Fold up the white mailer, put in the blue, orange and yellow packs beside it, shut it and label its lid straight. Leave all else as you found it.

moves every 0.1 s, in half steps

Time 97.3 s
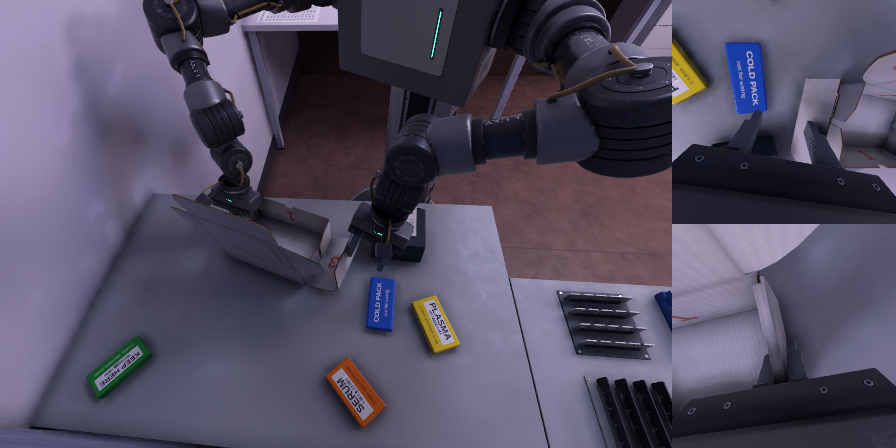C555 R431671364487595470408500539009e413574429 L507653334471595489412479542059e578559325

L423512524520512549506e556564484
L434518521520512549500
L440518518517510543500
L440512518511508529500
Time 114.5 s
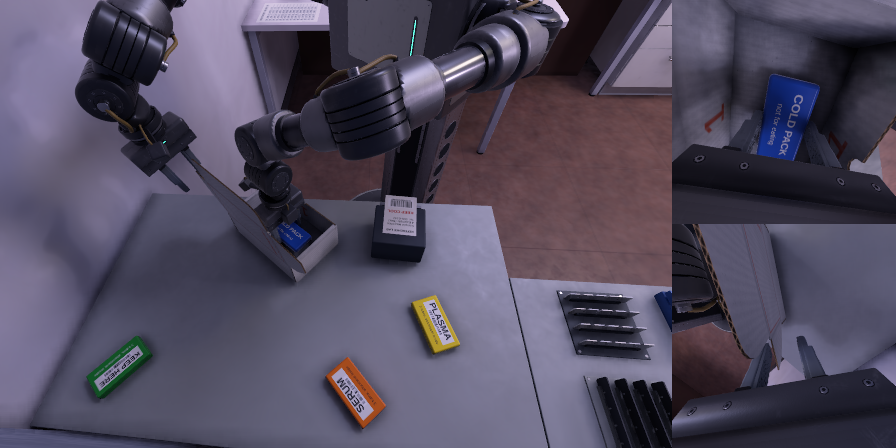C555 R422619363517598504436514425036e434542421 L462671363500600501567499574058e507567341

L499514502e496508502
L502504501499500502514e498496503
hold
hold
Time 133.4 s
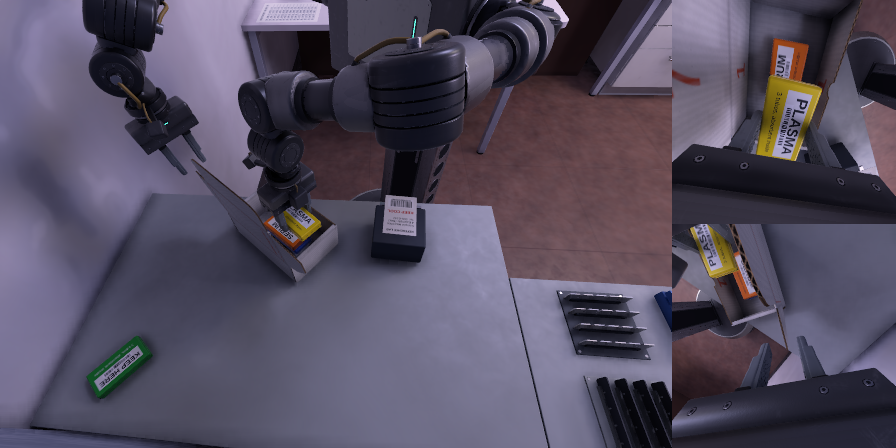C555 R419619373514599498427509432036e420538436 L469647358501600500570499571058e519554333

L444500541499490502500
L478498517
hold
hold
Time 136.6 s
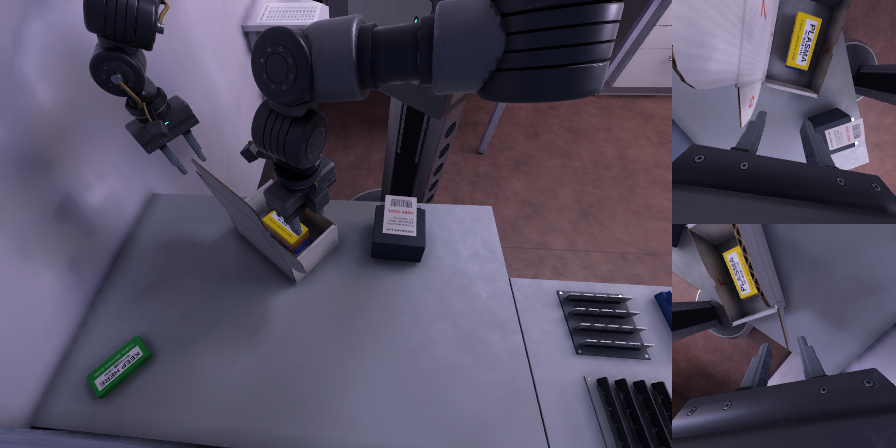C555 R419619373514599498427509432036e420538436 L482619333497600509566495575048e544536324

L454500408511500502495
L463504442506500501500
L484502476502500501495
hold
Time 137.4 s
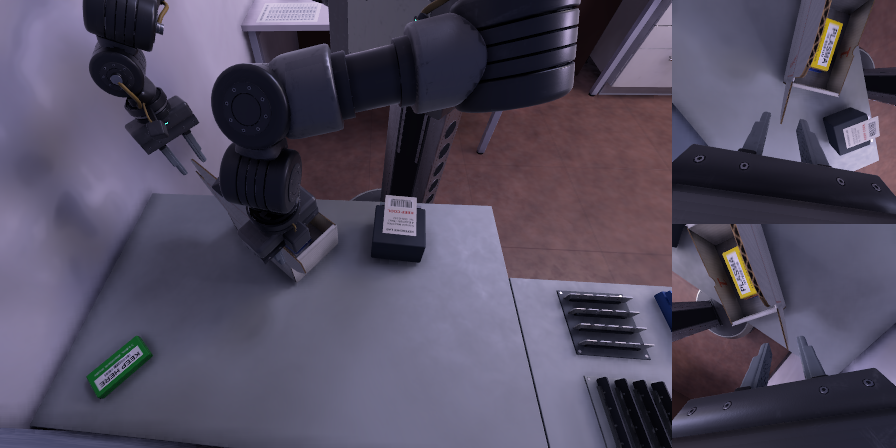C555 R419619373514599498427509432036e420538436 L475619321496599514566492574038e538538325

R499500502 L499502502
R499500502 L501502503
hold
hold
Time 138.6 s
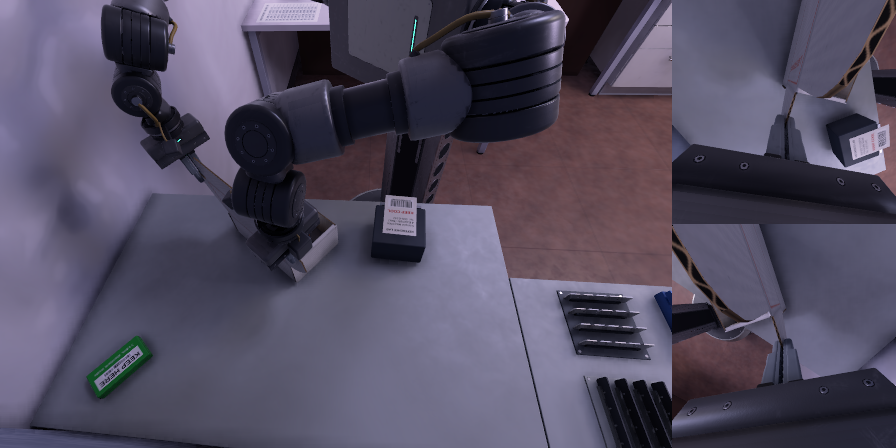C555 R420629373513599497426508433002e417544436 L475629323496599514566492575002e537545323

hold
R500508500500502500500 L501504503501488498500
R502508501500508500500 L505502508499472497500
R512508507502534501500 L508502517498448496500
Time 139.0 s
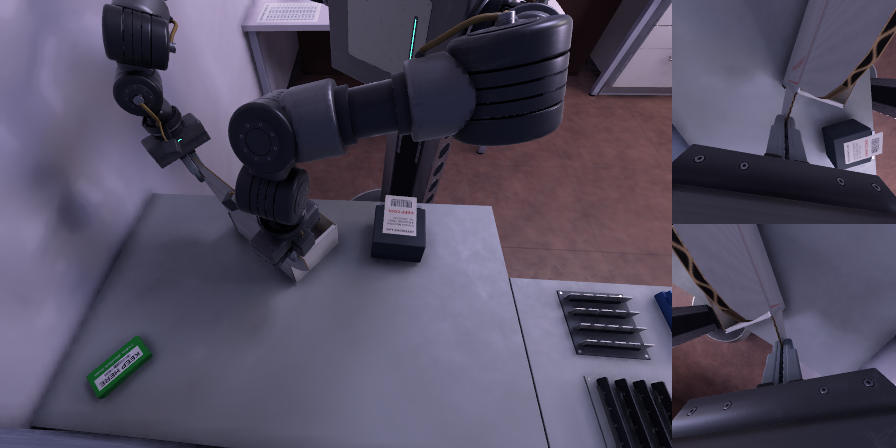C555 R421629374513599497423508436002e417544437 L476629324495599513556492582002e539545322

R521506511503562502500 L511502524496430495500
R530506512505582503500 L509502531496416495500e518504490
R534506509507592504500e493500507 L506500536497406493500e506490501
R538506503507596504500e505494496 L500502538497402493500e492488509
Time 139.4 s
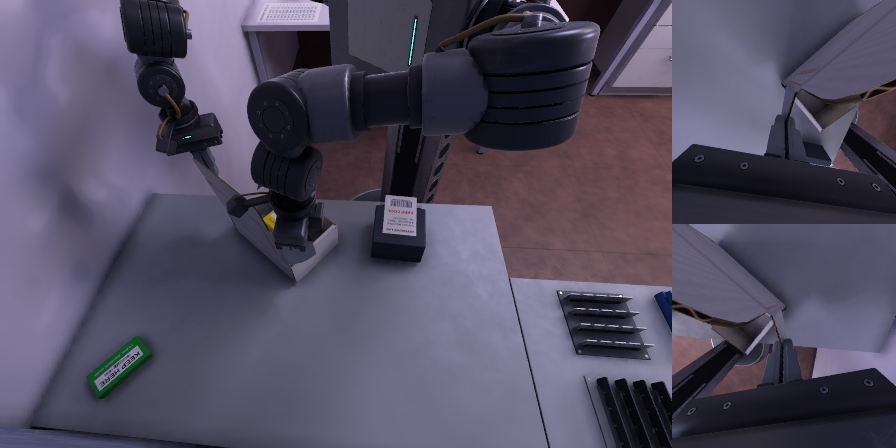C555 R427628376507600494401506488002e414545440 L478629330493600506500494600002e542545320

R539506498507600504500e518486483 L493502538495400492500e477484518
R539506491507598504500e527492472 L487502536495402492500e464484524
R537506486507596504500e537486464 L482502533498404492500e457480532
R532508482507590504500e540490459 L478502528498410492500e453482534
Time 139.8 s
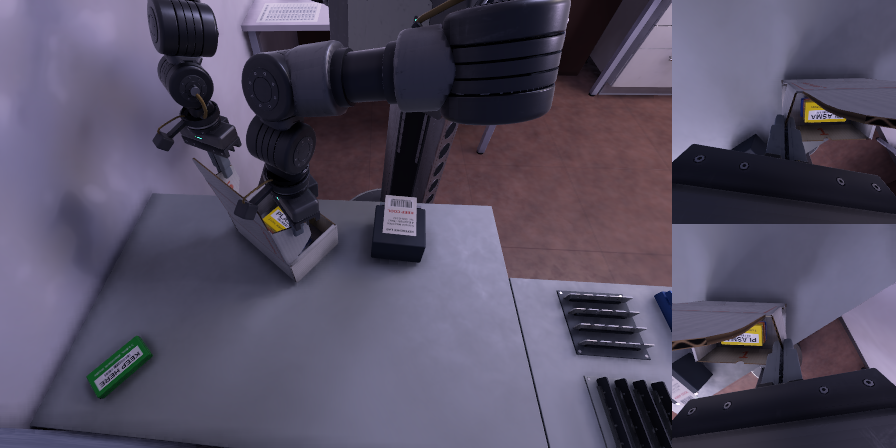C555 R434628374499600495415501552002e419542436 L475629338495600498438499578002e536542325

R526508481507582504500e541488460 L476502523497420493500e454492533
R518508483505564503500e535496467 L481502516499436494500e464492527
R510508487504542500500e522502476 L485502509499456497522e476488523
R502508497501512498500 L493502503501484498500e490488513
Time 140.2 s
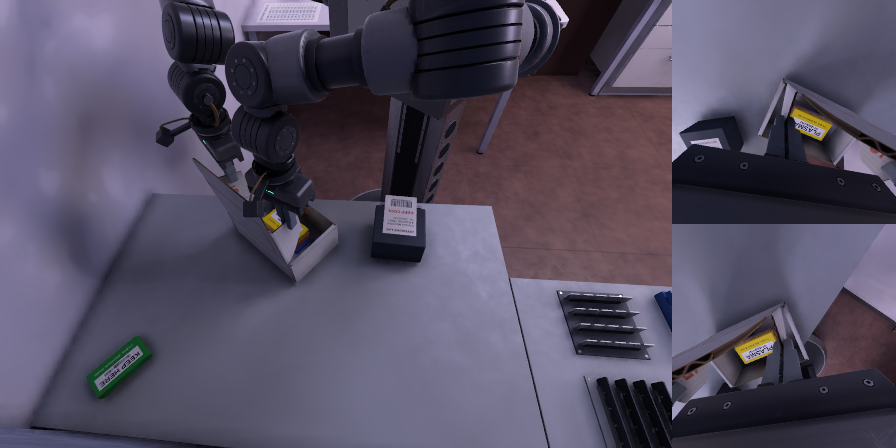C555 R437628371496600499441498580002e425540429 L472629341499600495412502548002e529539331

R494508506499484497500 L501498498501506498539
R484508514498452496500 L505468496502514501500
R476508520499426494500 L507438497504506500540
R470510521496412495500 L514432485517482506540
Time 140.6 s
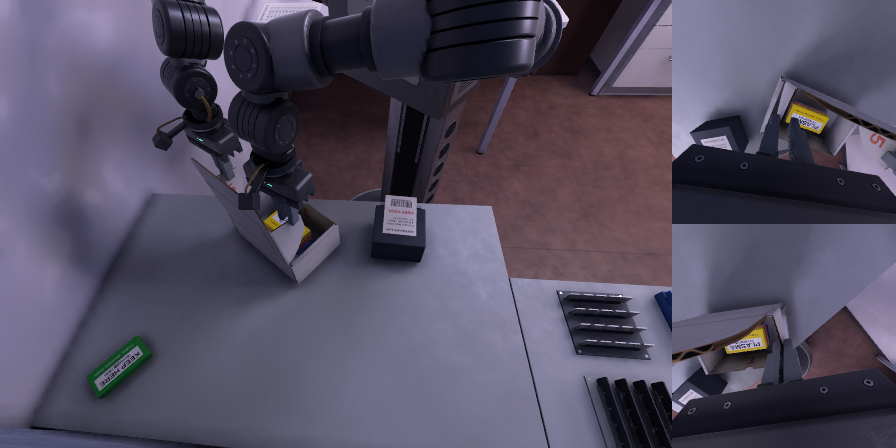C555 R434628374500600495415502553002e422539434 L473621340499600497415500553021e531535331

R468510520498414496500 L523458474532456508540
R471508513499430497500 L532484456545438511538
R479508503502450497500 L532498449550430515535
R487506502501474498500 L530506452553424514500
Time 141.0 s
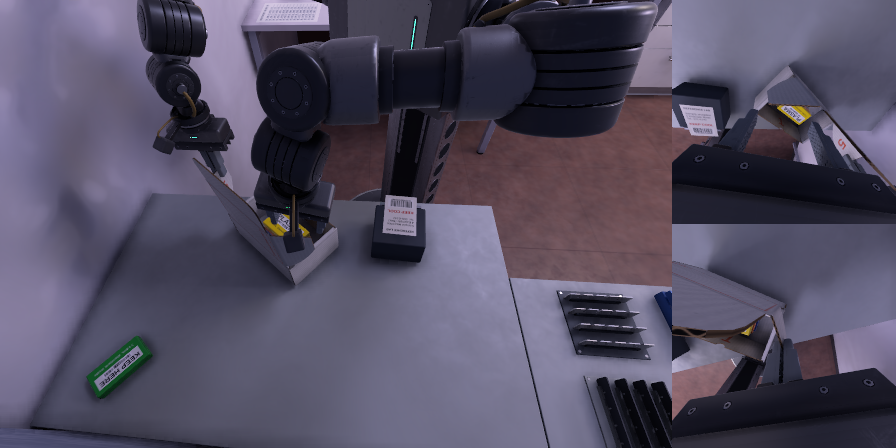C555 R430628376505600494401505512002e418538439 L479617332484596524402482509077e549541319

L522514464556426512519
L504534486564436507500
L490554505574446506513
R496506502503500499500 L478568517580452505500
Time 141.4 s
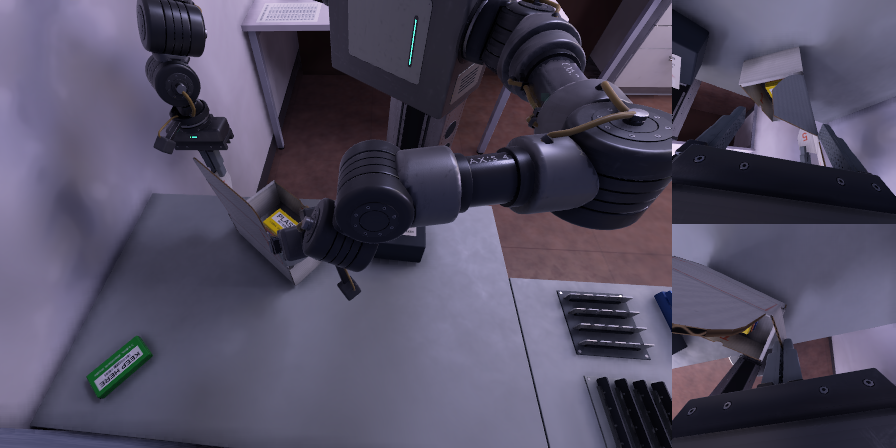C555 R430628376505600493401505510002e418538439 L480625330463576554410486459103e566561309

L473572521580456505508
L470566526568462505500
L467558531554470503500
L460546541531482503500e497576508
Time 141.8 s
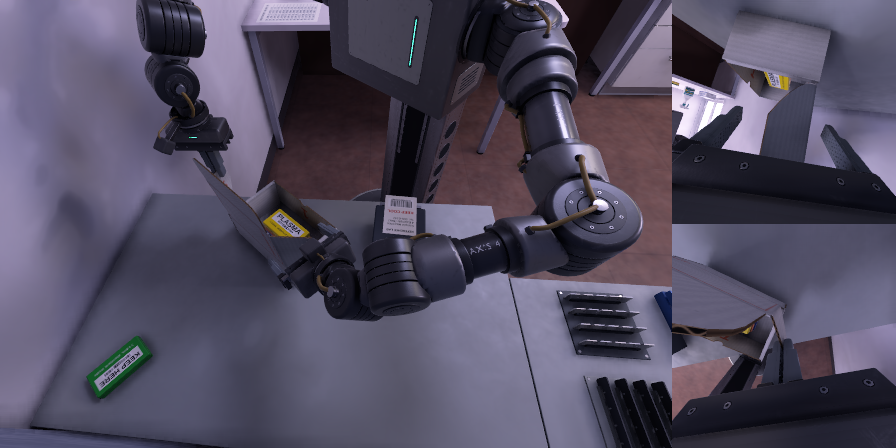C555 R430628376504600494401505510002e418538439 L474637335447547570423508436110e572587308

L459536543e481542507
L471520531e482518506
L489510514500500500500e492508502
hold
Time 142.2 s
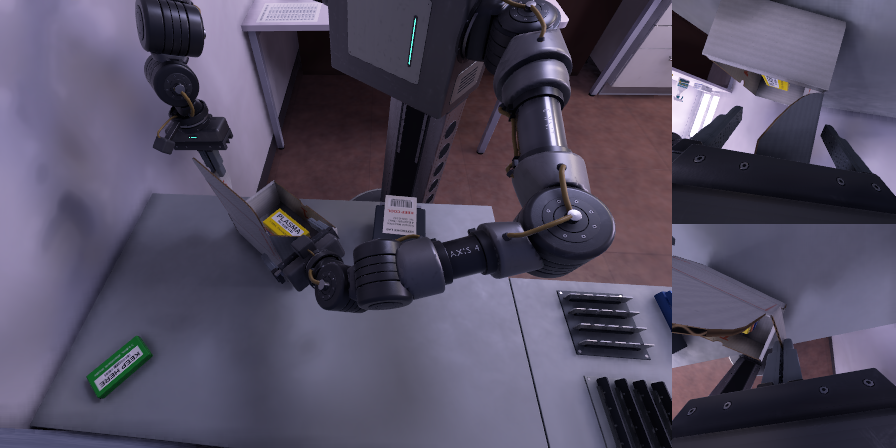C555 R429628376505600493401505510002e418538439 L469641340445546570424509435110e569592309

hold
L498500499
R503508502502510501500 L491502504497500501500
R513508501498528503500 L478506510495500504500
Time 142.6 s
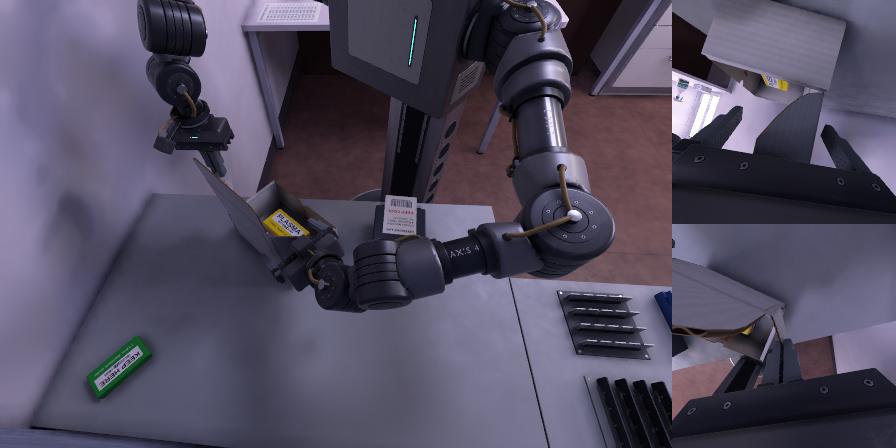C555 R430628376503600493401504514002e418538439 L469641340445546570424508435110e569592309

R524510499495550508500e507500493 L471510517491494506492
R533510497494570510500 L470510521490486508500
R536512494491578511500 L475506525489478510474
R535514493489578510500 L476504523487474513500
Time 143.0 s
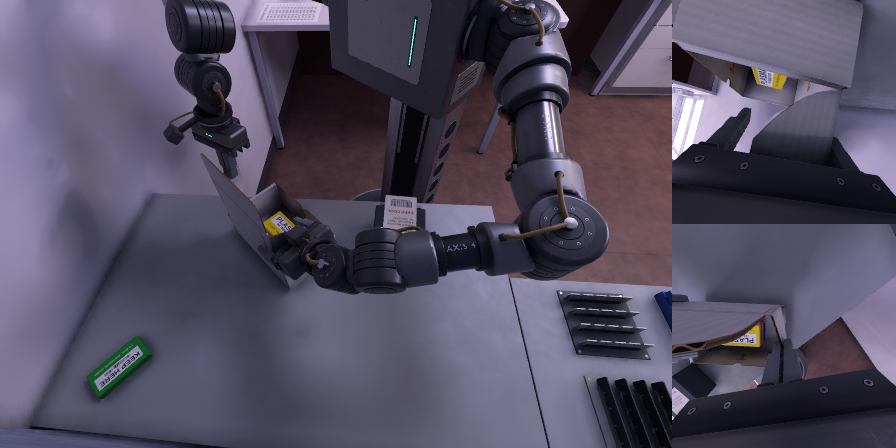C555 R437629375491599488418500557002e420538437 L463643345435547560431498427084e570596310

R530516497484562511500 L483504520486476515478
R524516503481542512500 L490506513485482517500
R520520510479522515500 L497508512484490518492
R518522513478510520500 L501510513480496521500
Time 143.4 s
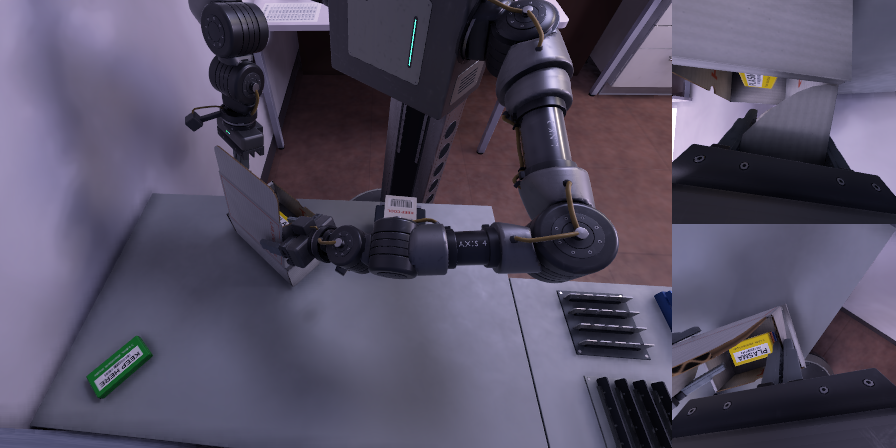C555 R441632376478595479436502577002e422539433 L462644347423544547441481421073e577602311

R517528518475504525500 L506512513475500525500
R521532520471500527500 L507514511471502527490e525520506
R521536520469498530500e562504442 L507516511468502529500e524522508
R520540522467496534500e604502416 L509520512465504530500
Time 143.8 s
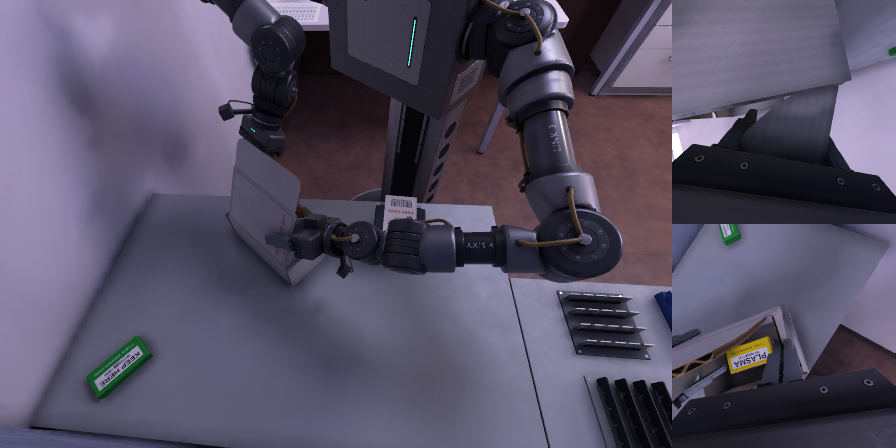C555 R445638380460582460436506576002e429540426 L463647349415537538448453428073e582606312

R517532515476496527500e601510421 L507518511472506523500
R512518507e559512454
L498502503494502501500
R497504501500498500500
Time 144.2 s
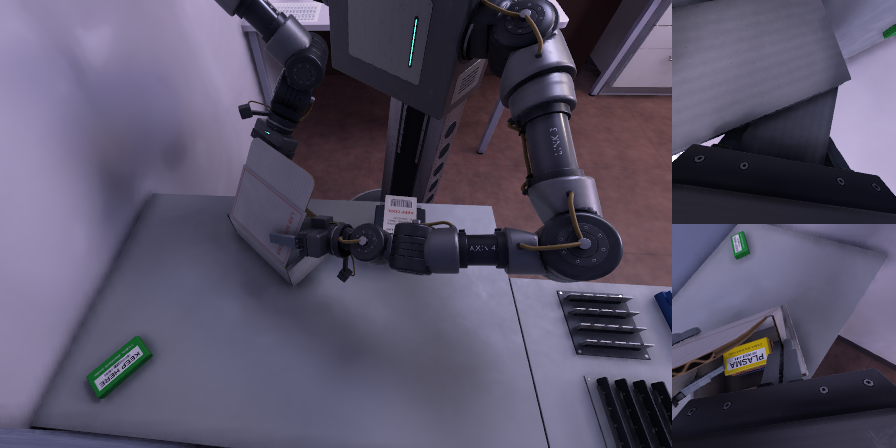C555 R447640382453574453434506575002e442541416 L464649349413534536451443434072e585609314

hold
hold
R500502500503492502522
R499498506506488506526
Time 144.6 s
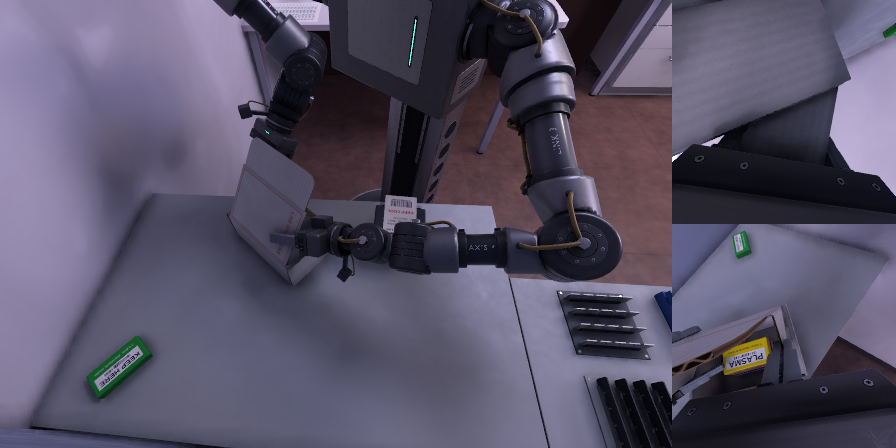C555 R446640382453574452432505573002e442541416 L464649349413534536451443435072e585609314

R507476526506490506500e530454505
R517448544504496500532e549420516
R513420548503512488500
R502408539505528473511
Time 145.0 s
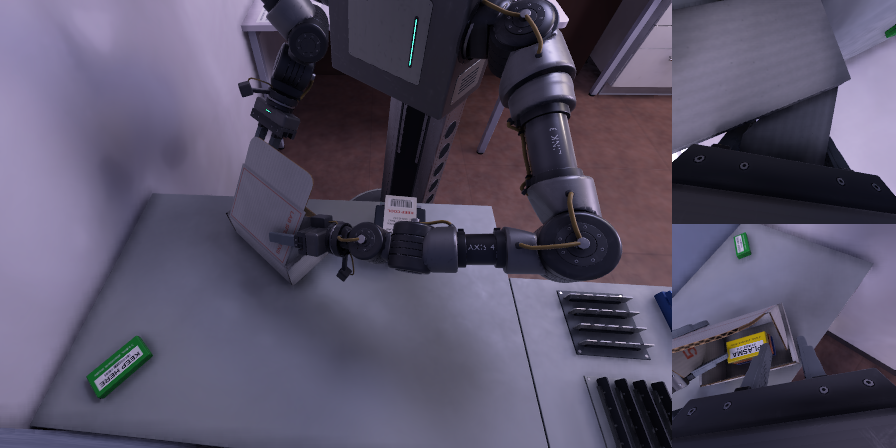C555 R449629390455577455434505575043e447529421 L464649350413534537450443435073e584609313

R486400527507540459500
R480400513506546452508
R489408495506554449500
R504422474506560452505e475474562
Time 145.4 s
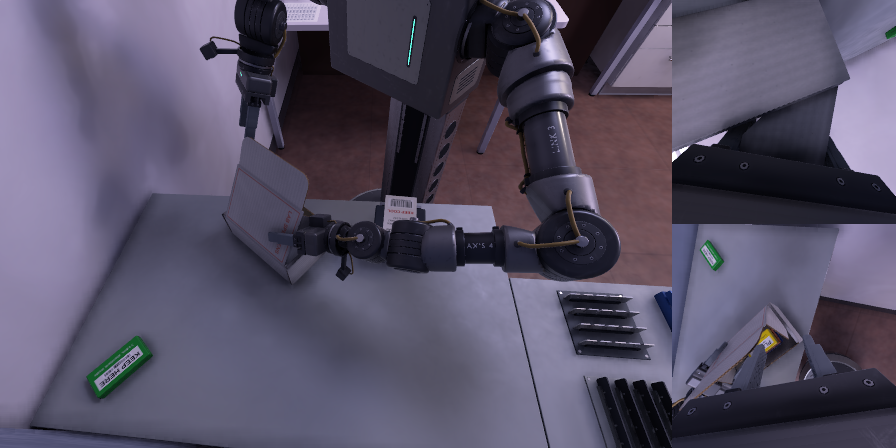C555 R446611391470591472466518593057e432514445 L463648350413534536450444434073e584609313

R520448449507568459500e512492500
R531472427507574466505e535510451
R541492412507576469500e544526421
R550502401507574469509
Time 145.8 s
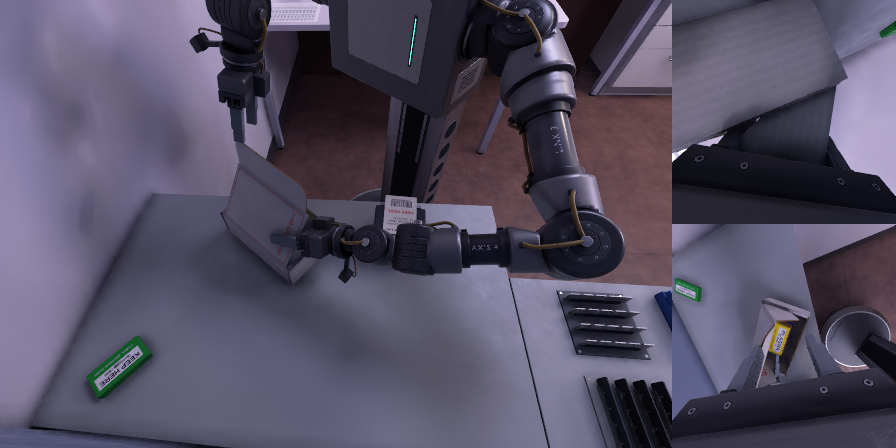C555 R452604378482598489521515597066e437514440 L465648349413532536451443434073e586610314

R552512398507572469500
R543506409508572472504
R538512427508560476500
R530524448503544483500
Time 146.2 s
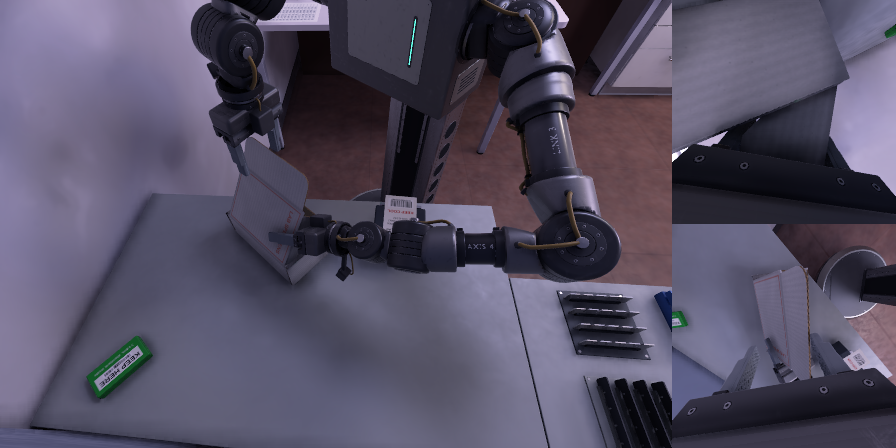C555 R461607361497600500563502577071e447524423 L464649350414535536450443435072e584609313

R517542473501526491500
R509550494
R510560506
R513568510
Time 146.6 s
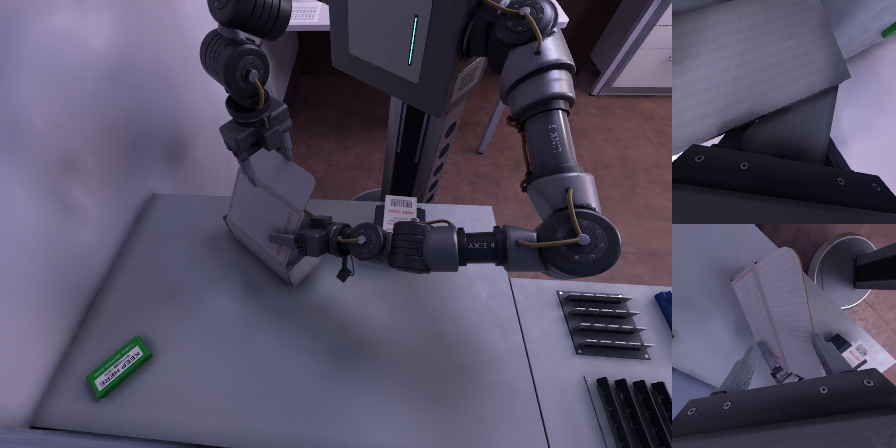C555 R464614362502600503568496573075e447531419 L464649349413534536451442435073e584609314

R514572508495500504497
R510572506
R503572502e484534492
R498566496
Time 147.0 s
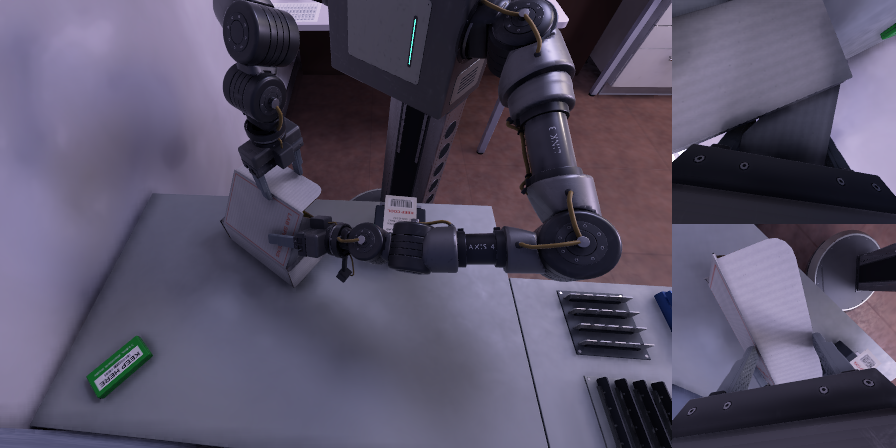C555 R467627364501600502568498573079e442538418 L464649349413534535451442435073e585609314

R486564484
R476568474497502501500
R465564466
R461552464502500497489 L501498503502502497517
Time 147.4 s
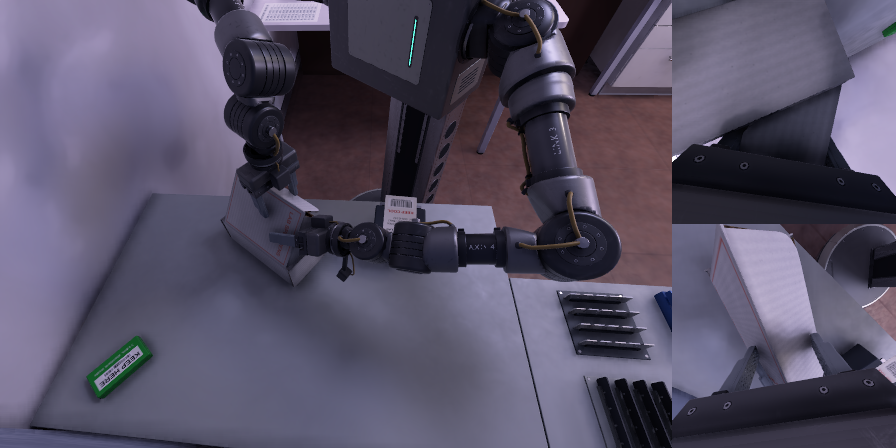C555 R462637359500600500569500572073e442545415 L464649350413534536451442435073e585610314

R478532482508500491500 L506496499
R499514502513500487492 L515492495499504497518
R509506512512500489500 L540486485498506496500
R507506511 L562478473498506496500
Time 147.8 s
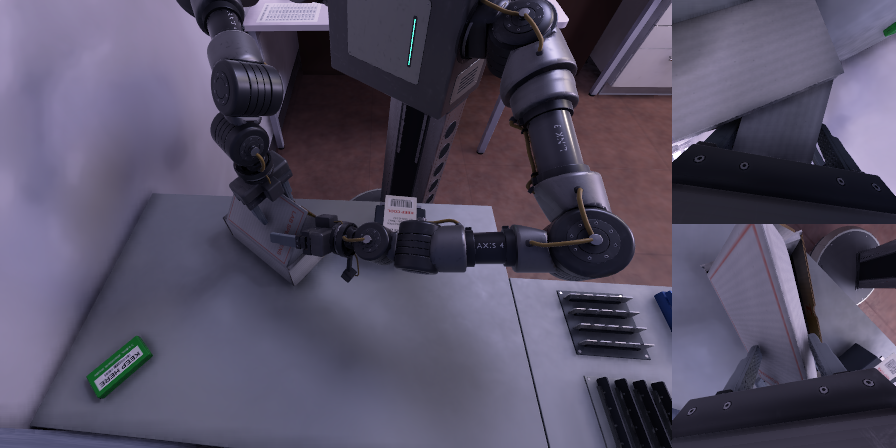C555 R461640358507599507569490572066e444550412 L469647348414535538448443437091e587607313

R505506508499500502500 L574470464498506496500
R505510508497500505500 L574468464496508495495
R505514510493498507500 L561468463489514491500
R509520512488498511500 L541472460481520486479
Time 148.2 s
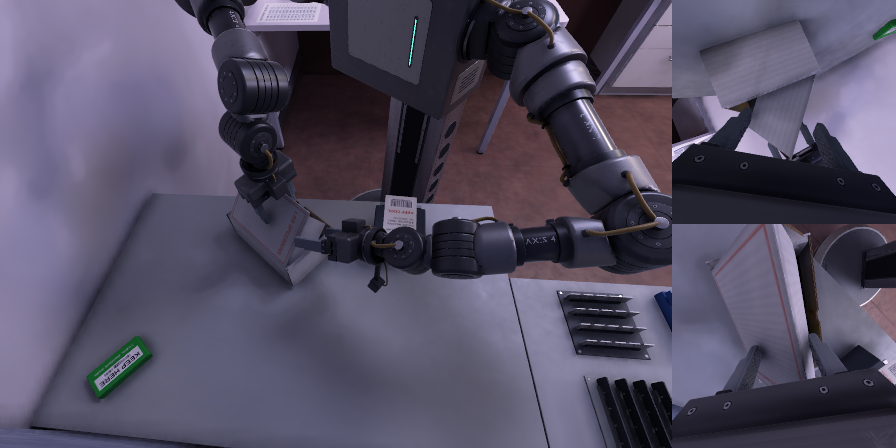C555 R463641359503600503569496572066e443549413 L482641340419542541441442443080e600598312

R509524515486500515500 L511480455469528474500
R510526514483500515503 L485490453458534465481
R509528512483500515500 L470490450452540460500e370406473
R509528512483498516508 L468492449448540458482
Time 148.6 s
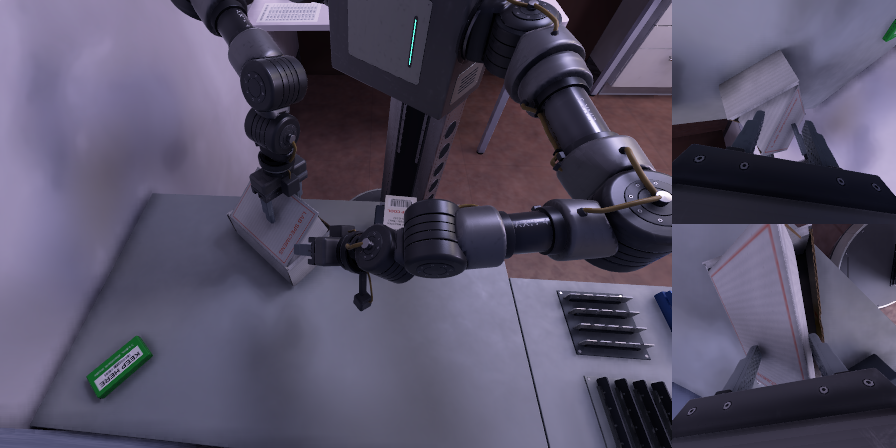C555 R465645361491599491569513571074e440550414 L480638331442570542419447476047e586584308

R509528515483498516500 L467490447447540457500
R510526514485498512521e505504496 L468490445448540458482
R516522519499500502500 L467486444449540457500
R518514521511500490516 L468486442448540458483
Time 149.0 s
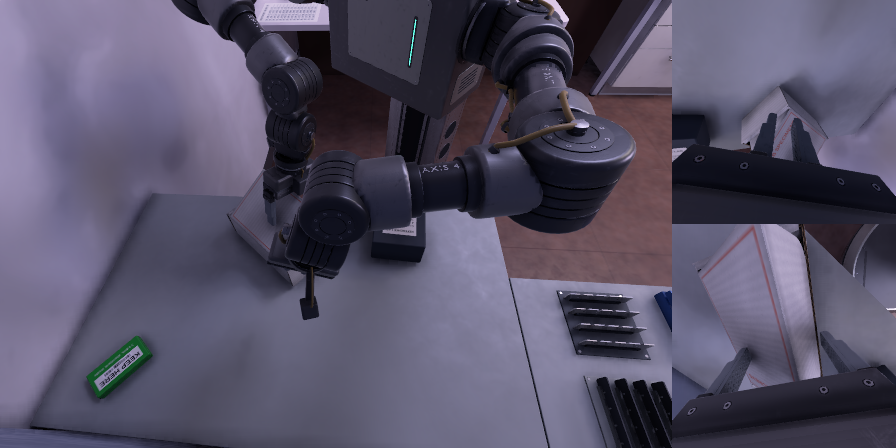C555 R467649364485598485568521570104e441550413 L475636320475594525406471515015e556564311

R518516523513500487500 L468484442447540457500e334404585
R514520518509498489500 L469484443450538459500e350418597
R510522514506498494500 L479484461466524474500e399452571
R508522510506498494500 L492490483483512489500e457486532
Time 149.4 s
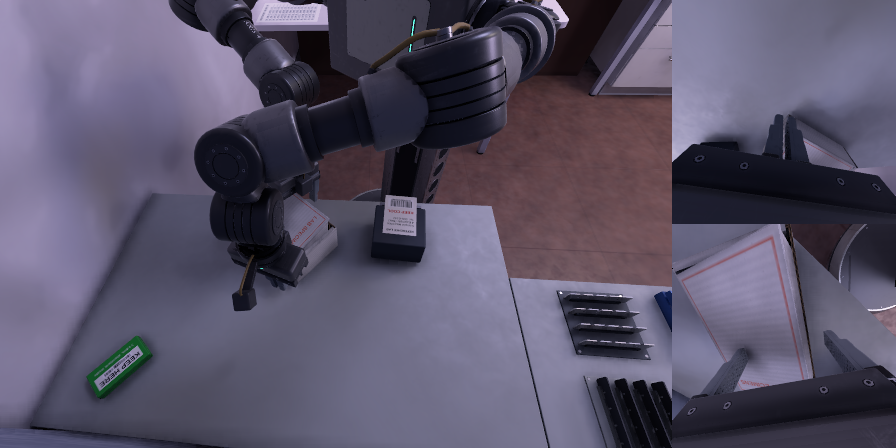C555 R469653367491599489568514572106e440553413 L470633311500600501408499539005e529549326

R506520506508500495500
R505518503
R502516501 L498502499
R501516503
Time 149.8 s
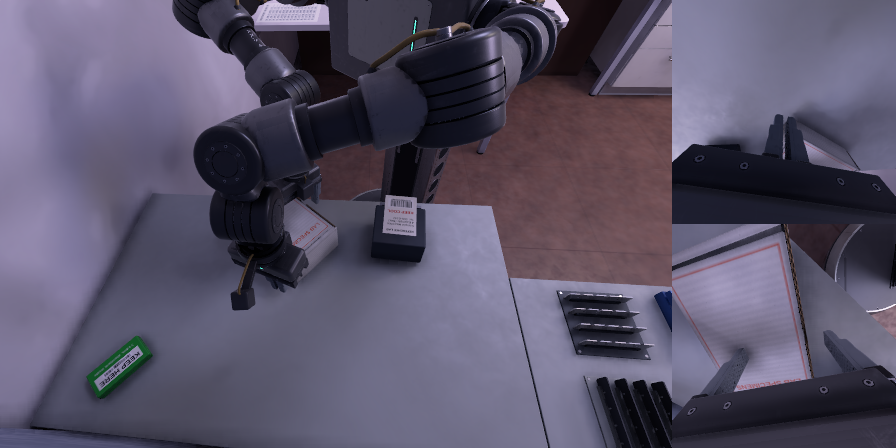C555 R470655367492599492569512572106e440556412 L470633310500600500408500540005e528549327

hold
R501510503
hold
hold
hold
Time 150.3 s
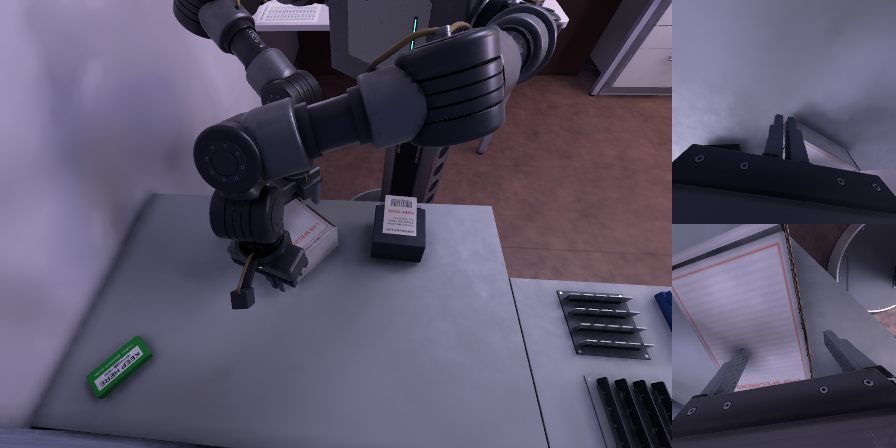C555 R470656367491599491569513571106e440556412 L470633311500600500408500540005e528549327

R497484498507498493496
R491460492511498490476
R487436480508500491500
R487428471507500493460
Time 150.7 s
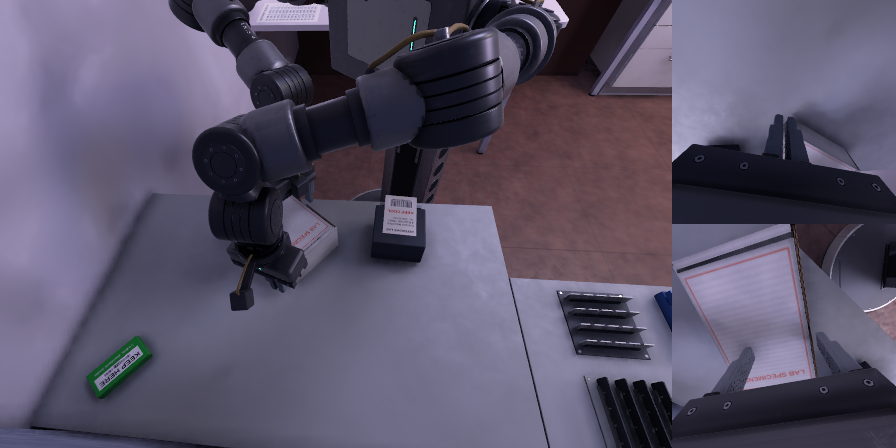C555 R468649365495600495569507572082e440552414 L470634310500600500408500540005e528549327

R489422458507498493462e530454497
R489426453509498494500
R493450465
hold
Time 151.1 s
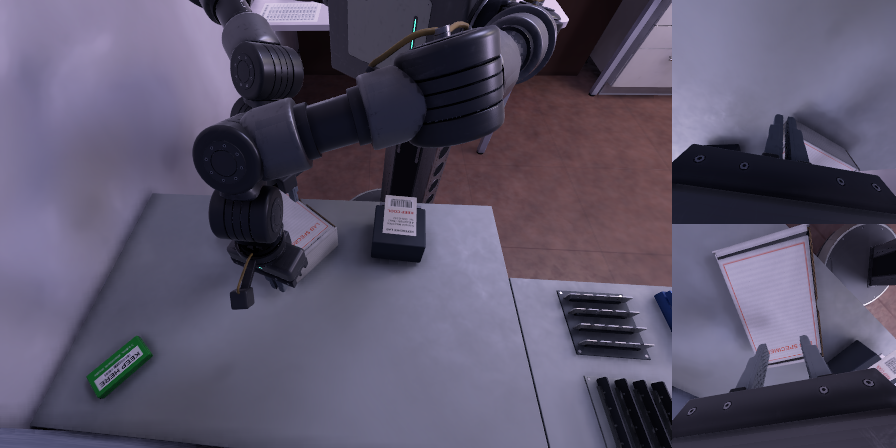C555 R466635357500600500568500573044e446545413 L470633310500600500408500540005e528549327

hold
hold
R499500502
hold
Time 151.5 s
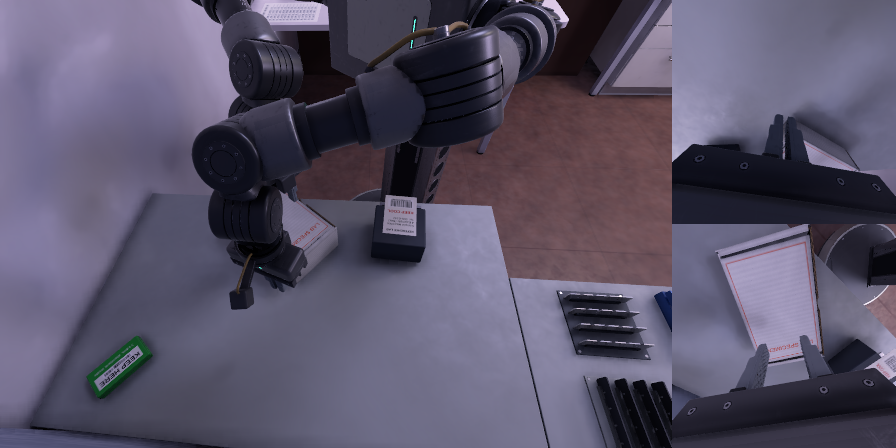C555 R466635357500600500568500573044e446545413 L470633311500600500408500540005e528549327

hold
hold
R502500501
hold
hold
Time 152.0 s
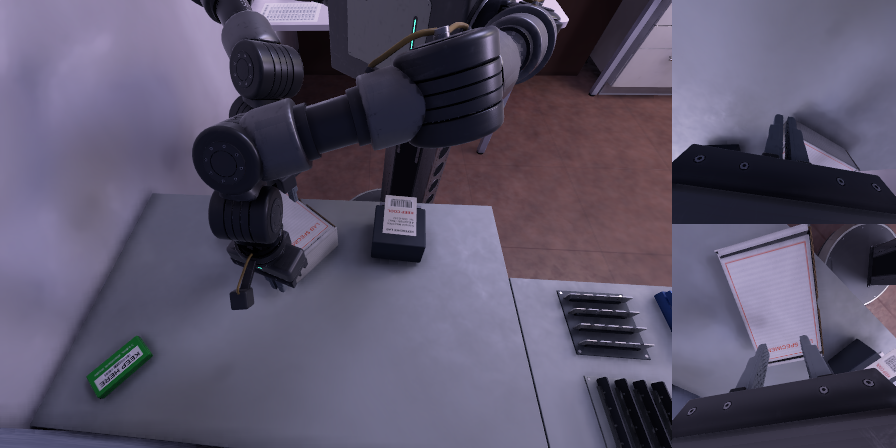C555 R466635357500600500568500573044e446545413 L470633310500600500408500540005e528549327

hold
B496500500
B484500500
B470500499
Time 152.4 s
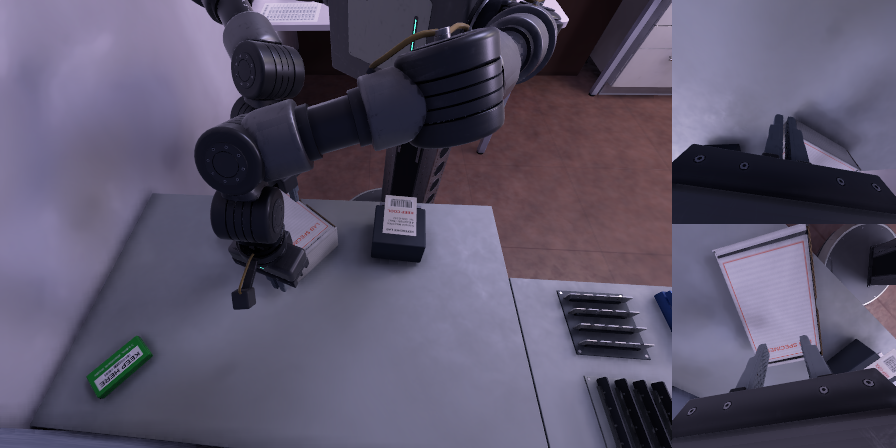C555 R467636358500600500568500573044e448545414 L471634311500600500408500540005e530549329

R506494506 B464500499
B469500500
B483500500
hold
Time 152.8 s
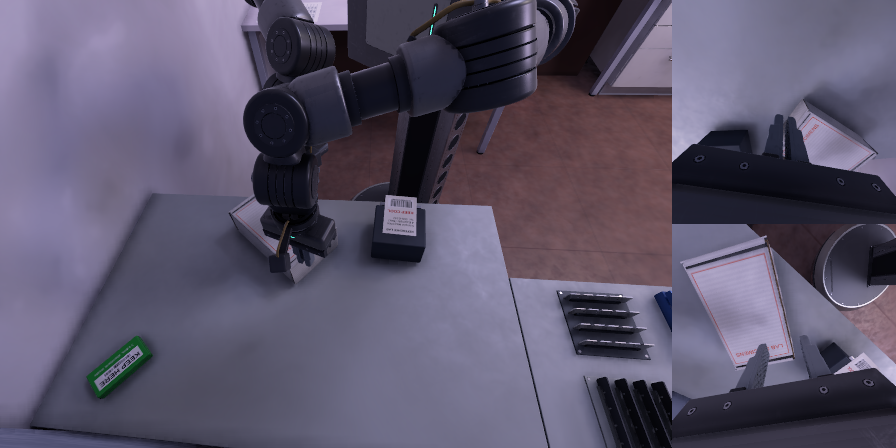C555 R478633369499600499568501573044e457545423 L481632323499600499408499540005e538549338

hold
hold
hold
hold
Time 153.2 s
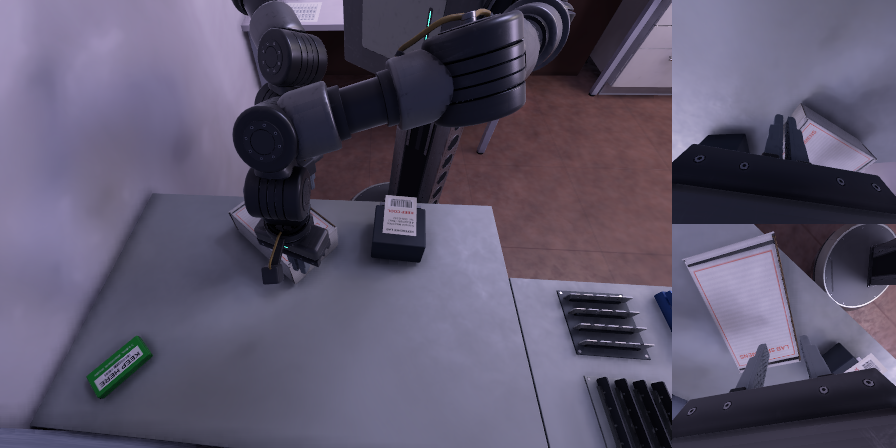C555 R475636367500600500569500573044e456545423 L479634320500600500409500540005e537549337

hold
R498502499
R496504495501500498500
hold
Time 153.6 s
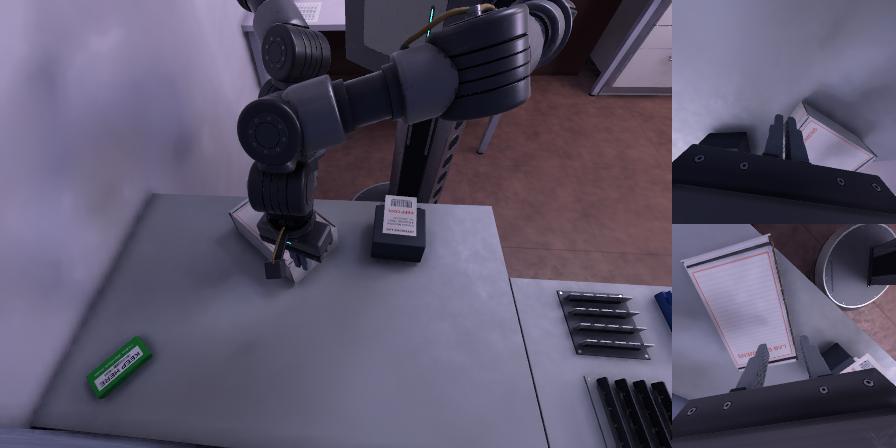C555 R476635367500600500569500573044e457545423 L479634321500600500409500540005e538549338

hold
R543504515481486500500
R582512523464470501500
R604514529452462501500
